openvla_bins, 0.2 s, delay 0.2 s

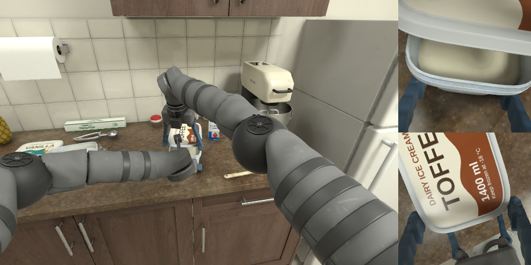R -61 42 749, 4 73 68, 98 9 -16, 120. L -56 140 808, 1 20 98, 100 1 -1, 103. Camera 543, 0 -87 -49

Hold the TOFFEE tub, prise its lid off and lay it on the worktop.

134 127 130 128 128 128 206 128 128 128 128 128 128 181
